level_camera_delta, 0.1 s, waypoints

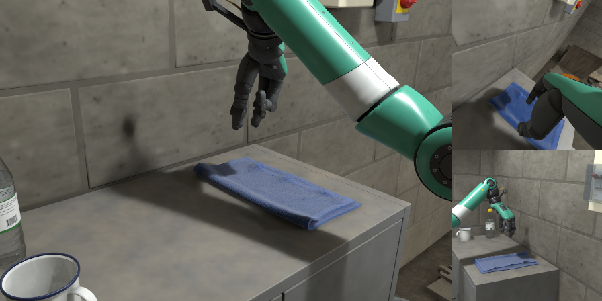R 46 238 803, -27 96 -5, 54 19 82, 31, tips 21 22 153, 22 93 155, 9 54 93. Camera 400, 0 35 94, 100 -1 0

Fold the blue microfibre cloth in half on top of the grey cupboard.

done
